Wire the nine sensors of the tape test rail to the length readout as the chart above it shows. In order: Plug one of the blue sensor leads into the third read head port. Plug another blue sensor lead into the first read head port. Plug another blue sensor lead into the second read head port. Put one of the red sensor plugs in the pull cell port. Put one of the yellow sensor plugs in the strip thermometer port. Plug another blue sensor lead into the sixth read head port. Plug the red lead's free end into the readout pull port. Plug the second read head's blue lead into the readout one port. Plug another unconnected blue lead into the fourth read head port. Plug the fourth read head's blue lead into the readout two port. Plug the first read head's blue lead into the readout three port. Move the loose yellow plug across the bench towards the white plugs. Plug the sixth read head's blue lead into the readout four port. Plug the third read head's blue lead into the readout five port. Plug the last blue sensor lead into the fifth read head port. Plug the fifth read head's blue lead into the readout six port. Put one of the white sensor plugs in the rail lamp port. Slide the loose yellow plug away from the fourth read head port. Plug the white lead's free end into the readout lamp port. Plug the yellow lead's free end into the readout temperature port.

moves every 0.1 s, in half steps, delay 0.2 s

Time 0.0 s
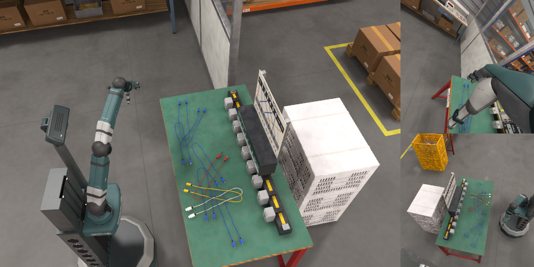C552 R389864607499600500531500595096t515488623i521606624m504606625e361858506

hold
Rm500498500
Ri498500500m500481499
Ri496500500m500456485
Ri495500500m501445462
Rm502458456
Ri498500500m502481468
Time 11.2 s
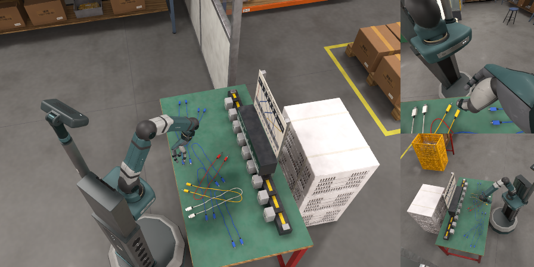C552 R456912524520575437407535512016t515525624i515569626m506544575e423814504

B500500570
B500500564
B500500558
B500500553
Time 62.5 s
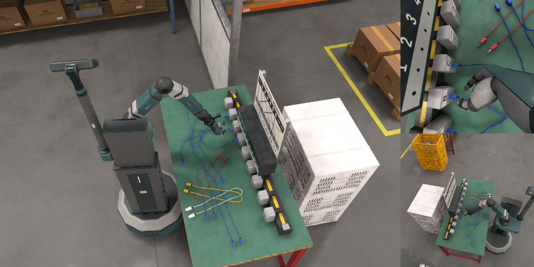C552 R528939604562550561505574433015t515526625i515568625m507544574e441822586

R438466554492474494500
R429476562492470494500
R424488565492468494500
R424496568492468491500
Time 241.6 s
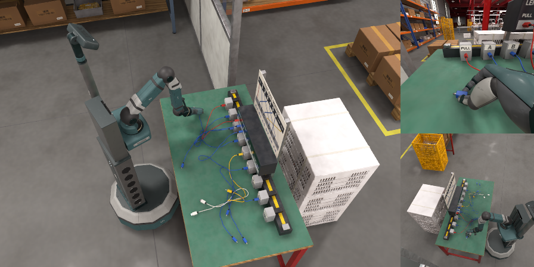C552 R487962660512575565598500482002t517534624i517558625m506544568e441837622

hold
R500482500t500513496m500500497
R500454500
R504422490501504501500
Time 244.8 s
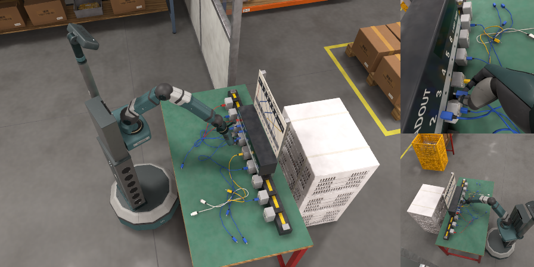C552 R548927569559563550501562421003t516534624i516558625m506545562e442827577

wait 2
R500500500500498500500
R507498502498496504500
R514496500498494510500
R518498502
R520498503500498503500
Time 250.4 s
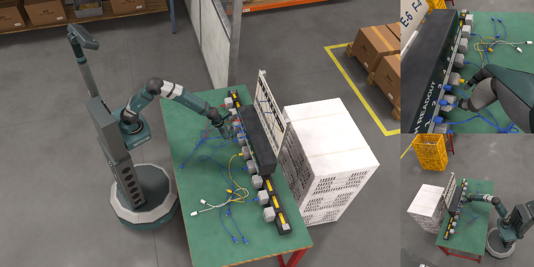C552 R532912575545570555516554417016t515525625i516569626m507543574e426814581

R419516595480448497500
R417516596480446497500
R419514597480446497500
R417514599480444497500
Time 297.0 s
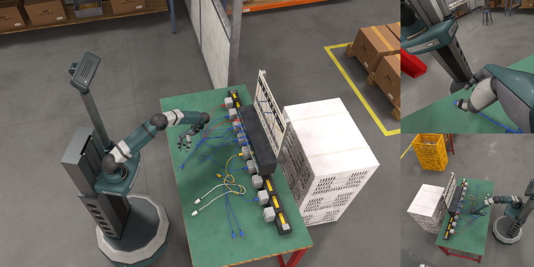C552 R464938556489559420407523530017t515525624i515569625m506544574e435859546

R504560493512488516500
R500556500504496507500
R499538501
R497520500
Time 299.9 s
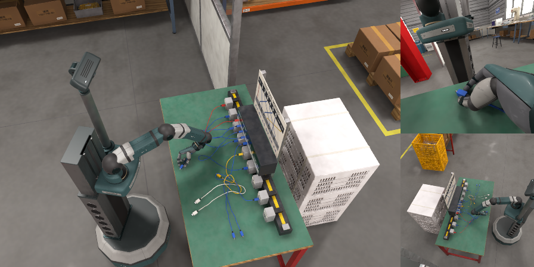C552 R459962543478560423404500528007t516532624i516563624m507544574e442874543

Rt502519493i503481493m500500497
Rt501511497i502489497m500500497
Rt501509497i501490496m500500497
Rm500500497
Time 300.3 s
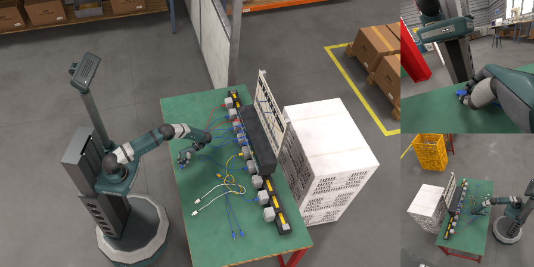C552 R459962543478560423404500528001t516536623i517559624m507544570e442874543

Rt501511497i501488496m500500497
hold
R500496500m500500497
R500472500
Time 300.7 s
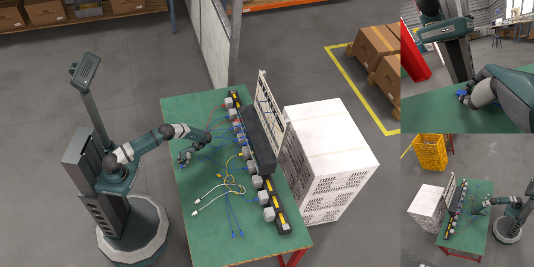C552 R459962543478560423404500528001t516535623i516559624m507544566e442874543

R501442499499502499500m500500497
R511414500490510487500
R523406500482520476500
R534422498474532464500t501513495i502487495m500501499
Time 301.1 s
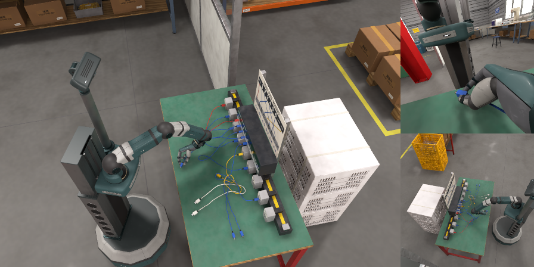C552 R460951543478559422405504530001t516535623i516559624m507544563e440865542

R540448498468540458500t502516494i503484494
R544468499467544457500t503519492i504481492
R545478501468546456500t503522491i504478490
R545482498470548457500t502515495i502484494
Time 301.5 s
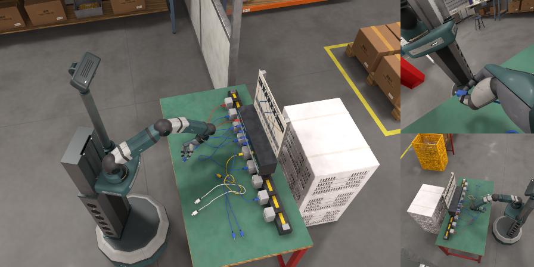C552 R469938543471548417426543551001t516537623i518559625m507545562e440857538

R544484497471550458500t502511497i499486495
R544488497473552460500t504509497i499487495
R544490499474554461500t504512496i500486495
R544490497475556463500t504516494i502483493
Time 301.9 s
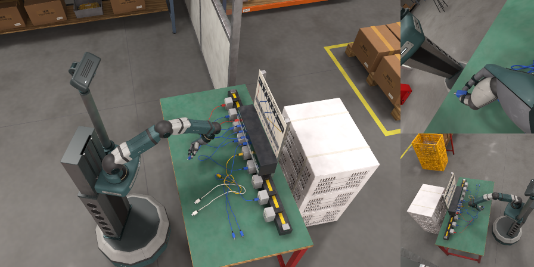C552 R478935543454543422465572560002t515536623i516559625m507545562e441855533

R544490497477556464500t503519493i503480492
R543490495479558467500t503522491i504478490
R543492495481560466500t504525489i505475488
R544492494482560467500t504527487i505472486
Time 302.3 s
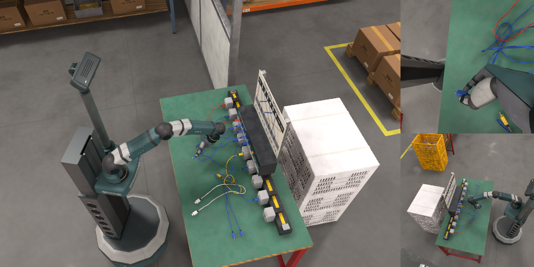C552 R485933543438545436504584555001t516536623i516559625m507545562e442853529

R543490492485562467500i503472485
R541490494486562469500t504528487i505471486
R541492494488564470500
R541490494491564470500
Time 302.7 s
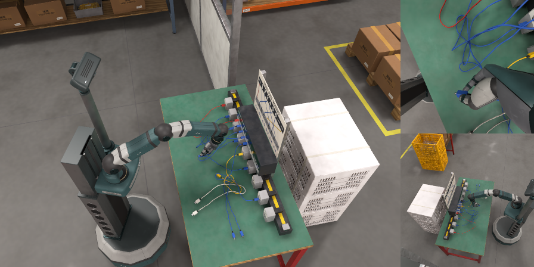C552 R494932543426555462545583534000t515537623i516559624m507545562e442849524

R540490492492564472500t505529486i506470485
R537490492495564472500
R537492492498566472500
R537490492499566473500
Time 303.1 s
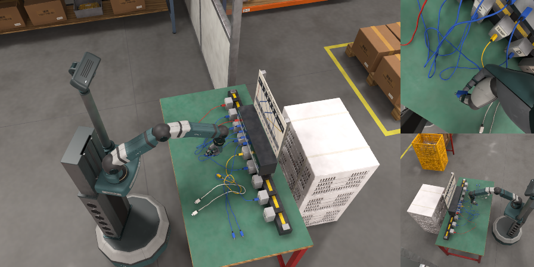C552 R504930543430571498571570497000t514537623i516559625m507545562e440843520

R537490492503566475500
R537492495505566473500
R535492494508566473500
R534492492510566476500
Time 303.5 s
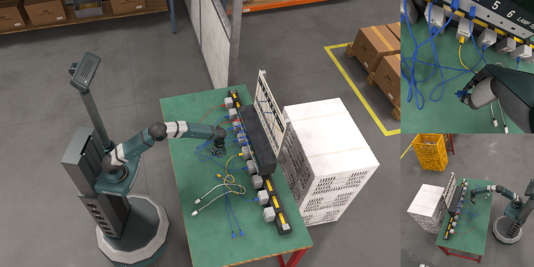C552 R512929543447581526574559467000t514537623i516559625m507545562e436836516

R534492492513566476500
R535492494516566476500
R534494495519564476500
R534494495522564476500
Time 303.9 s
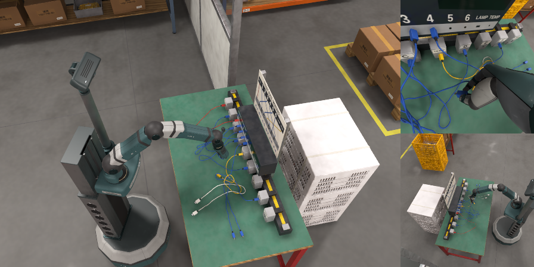C552 R520928543481583552560552439000t514537623i516559625m507545562e432831514

R534494495525562476500
R537494495529562478500
R537496495532560478500
R538496497534558478500
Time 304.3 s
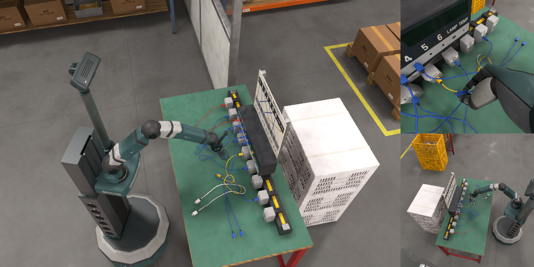C552 R531926543526570567534558426000t514537623i516559625m507545562e430828513

R541496499537556478500
R556502504537550481500
R569510506531540486500
R565514507520524492500
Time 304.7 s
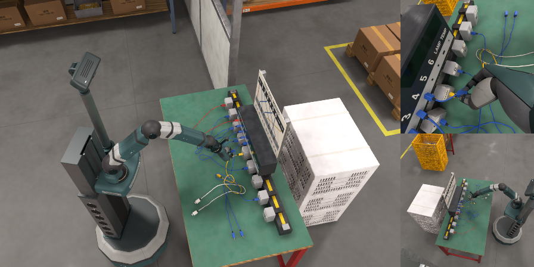C552 R540924544557549566518571432000t514537623i516559625m507545562e431830514

R551512507
R532508505
R518504502
R508502500t504526489i505472487
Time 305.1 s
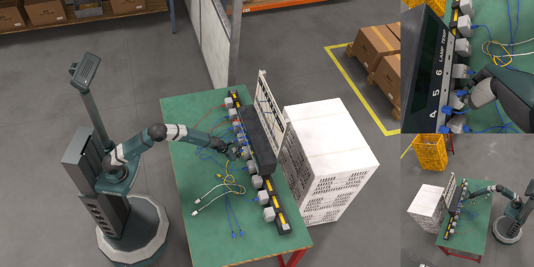C552 R552927546565541564513577437000t514537623i516559625m507545562e438838516

R504500499t503519493i503479492
Rt502512496i502486495m500500499
hold
Rt503513496
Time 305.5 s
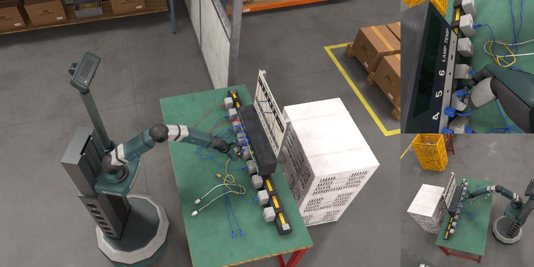C552 R553927545565541564513577437001t514536623i516560625m507545562e438839516

R500500500m500500501
hold
hold
R506498500506508500500
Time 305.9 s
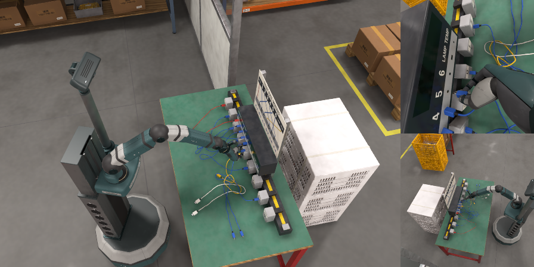C552 R553927546565541564513577437001t514536624i516559625m507545562e438839516

R511496500510514502500
R516496502507510502500
R517498503503504500500
R516500502
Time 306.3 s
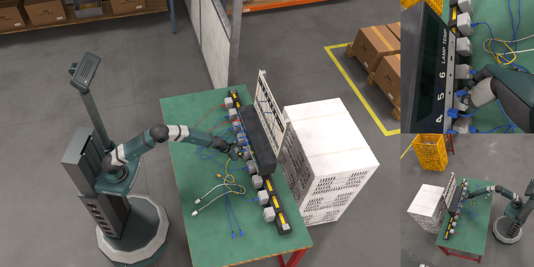C552 R556926546569539562509580440001t514536624i516559625m507545562e439841516

R514500503
R513498502
R511496503
Rt502516494i502485494
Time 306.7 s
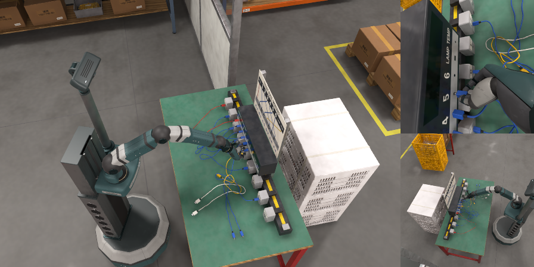C552 R558926546569539562509580440001t514536624i516559625m507545562e441843516

Rt502519493i503482493
Rt503522491i504479491
Rt505524490i505475489
Rt505527488i505473487
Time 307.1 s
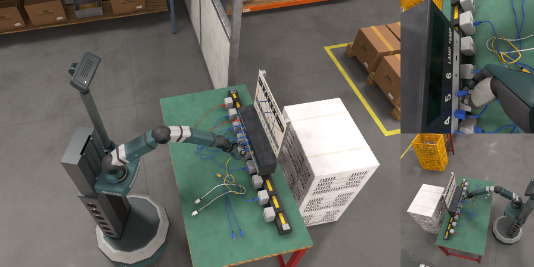C552 R558926546569539562508580440000t513537623i516559625m507545562e441844516

Rt505530486i505470485
Rt506532485i506469484
R507500504t506532484i506467483
R510498504t506532483i506467482
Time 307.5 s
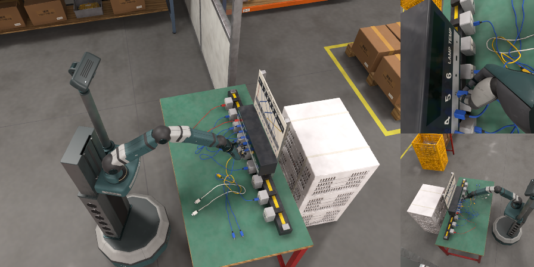C552 R558926546569539561508580440000t513537623i516559625m507545562e441844516

R514496506t507532483
R515496507
R517496509
R518494510
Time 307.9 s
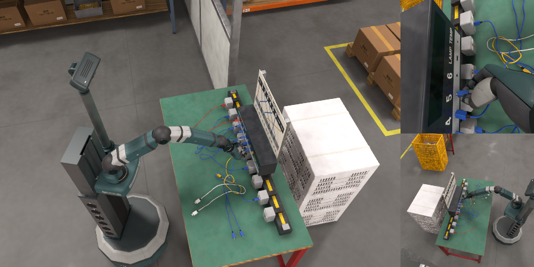C552 R559926546569539561508580440000t512539623i516560625m507545563e442845517

R520494512
R521494513500498497500
hold
R514496512
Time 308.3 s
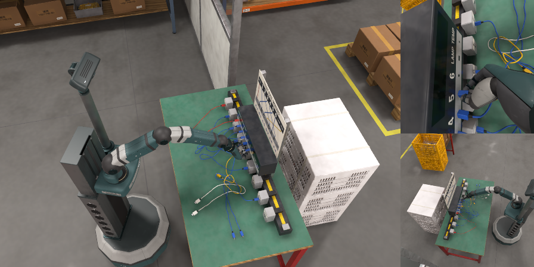C552 R561926547568539562508580440000t511540622i516561625m507545563e442846517

hold
hold
R507498504t504516494i503481493
R500500500500500497500t500501500i500499500
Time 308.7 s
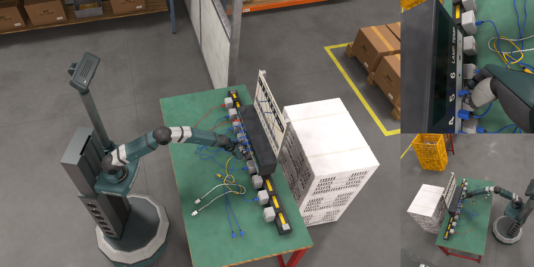C552 R561926547568540562508580440000t511539622i516561625m507545563e442846517

Rt500498500i500502500
R501500501t500497500i500504500
Rt501492500i500506500m500500502
R499498499t503489501i499506500m500497504
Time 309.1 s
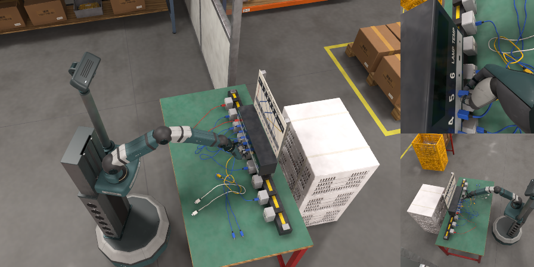C552 R561926547568539562508580440003t511537623i516564626m507545563e442845517

R487492490500502500500t503492501i499502500m500498507
R474484478t503496501i500499500m499499508
R460470472500504500500
R455458471m500500502
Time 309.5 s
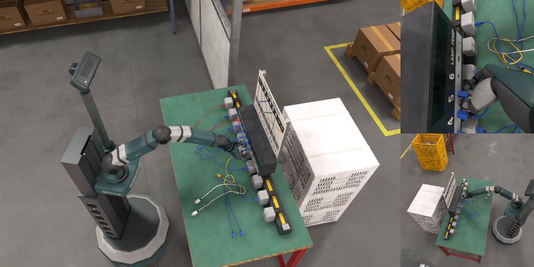C552 R557924544569539561508580440013t514527624i515568626m506543571e440842516

R457456475500502500500m500500502
R465462481500502500500m500500502
R476474487
R483484494
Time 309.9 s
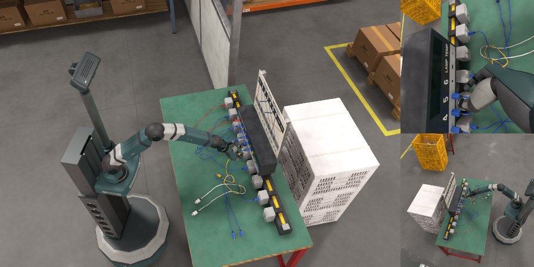C552 R550916539571538560507580440013t515527624i516567626m506543573e432831513

R490490498m500501501
hold
R500498500
hold
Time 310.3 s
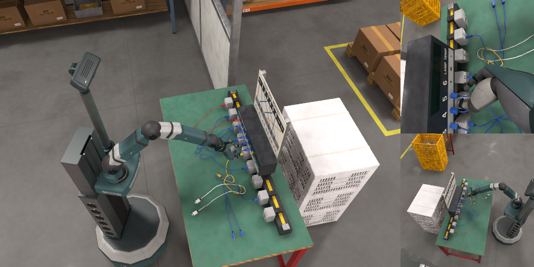C552 R547913538571538559507580440013t515527624i516567626m506544574e430828512

hold
R496504473489490497500t501498501i500502500
R494510445476478495500
R490516415461466494500t500498500
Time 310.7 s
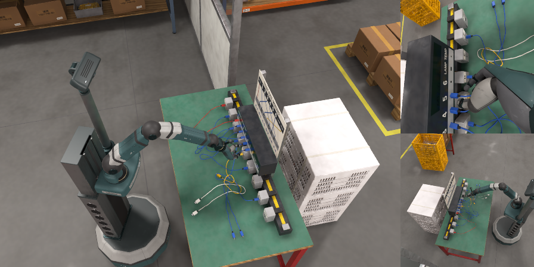C552 R547914535568541561511576436015t515526624i516568626m506544574e430828511

R491520398451456492500
R488522389446454493500
R488522387446454496500
R488520389445454497500
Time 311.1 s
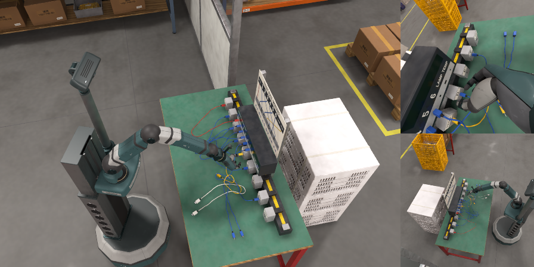C552 R545918517554556562534553422017t515525624i516569626m506544574e430827504

R490520391445454500500
R490520391443452502500
R488522392445452503500
R487522394443454504500
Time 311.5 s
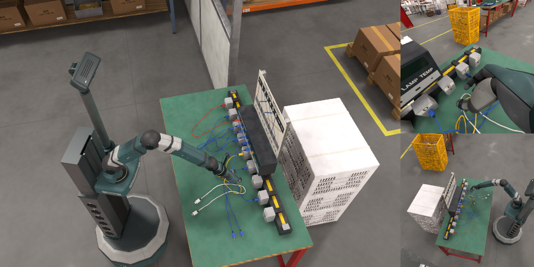C552 R542923494535579550561521424017t515524624i516569626m506544574e431828495

R488522395445454506500
R488522398445454509500
R487522399443452510500
R487524399445452512500
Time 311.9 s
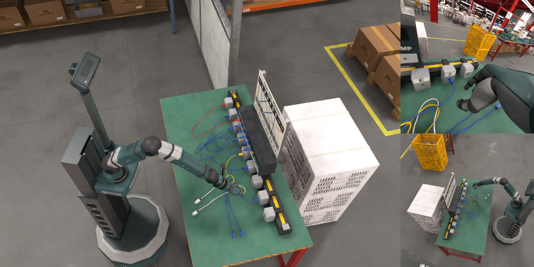C552 R540929472519595524584497445017t515524624i516569626m506544574e432831487

R487524399446454513500
R486526402446454513500
R486526402445454514500
R485530401446454516500
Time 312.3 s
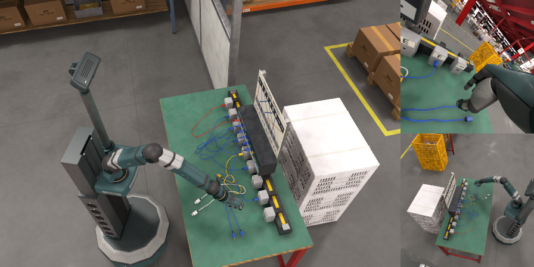C552 R537935447508598485598489484017t515524624i516569626m506544574e434836480

R485536406447456517500
R489552433463468513500
R492566457477480508500
R496558482
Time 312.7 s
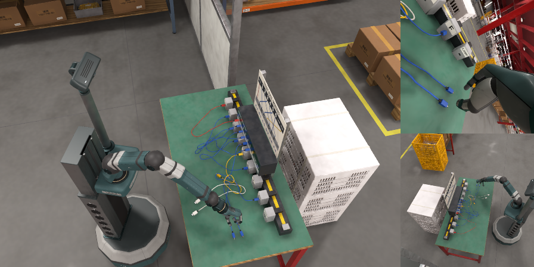C552 R535942431507590458599498512017t515524624i516569626m506544574e437842473

R499540493497498500500
R499520499
R500510500
hold
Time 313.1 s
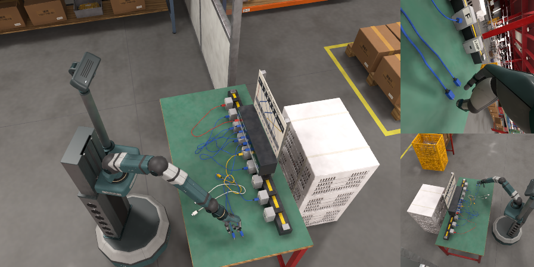C552 R535951428507588454599500516017t515524624i516569626m506544574e439848471

R500502500
hold
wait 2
R501512499503502500500
R502526496507506502500
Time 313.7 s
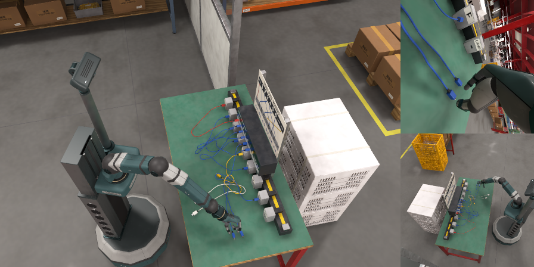C552 R535952428507589454599500515017t515524624i516569626m506544574e439848471

R502536496507506502500
R501536499
R500530500
R500520500
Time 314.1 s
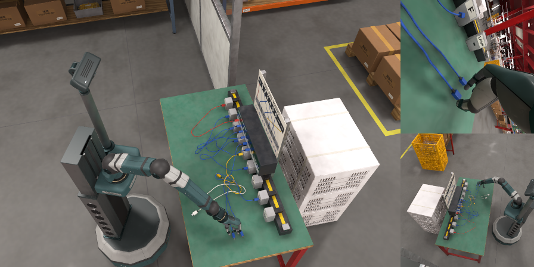C552 R535959428505590457599500512017t515524624i516569626m506544574e441853470

R500510500
R500506500
R500504500
hold
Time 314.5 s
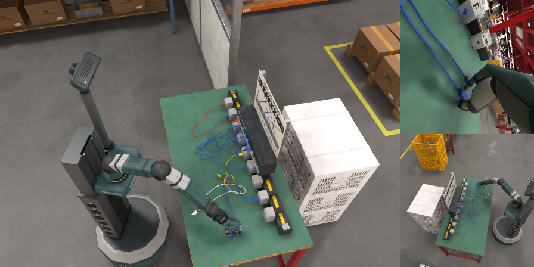C552 R535961427505590457599500512017t515524624i516569626m506544574e442855470

Ri499500500
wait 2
Rt500505500i500495500
Ri500494500
hold
Rt500504500i501493500
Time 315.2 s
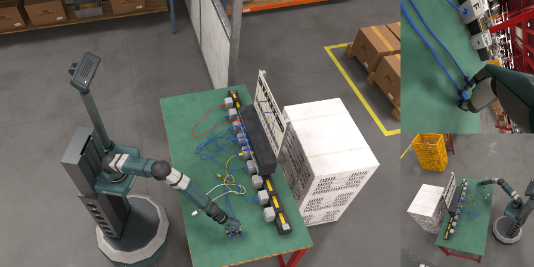C552 R535961428505590457599500512012t515528624i515566626m506544574e442855470

Rt500504500i501493500
Ri501493499
Rt500504500i501492499
Rt500504500i501493499
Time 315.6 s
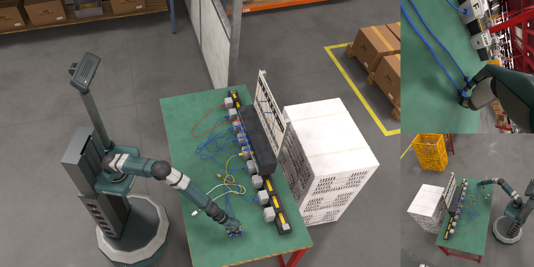C552 R535961428505590457599500512005t515532624i515560626m506544574e442855470

Rt500505499i501492498
Rt502518494i504481492m500500497
Rt504529487i506471485
Rt504532485i506469483m500500497
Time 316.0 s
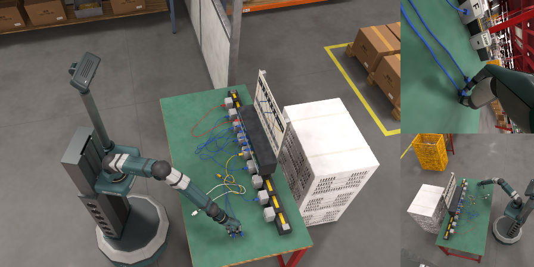C552 R535961427506590457599500512002t515534624i517557626m506544573e442855470

Rt504532485i505468483m500500497
R500504500m500500497
Rm500500497
Rm500500497
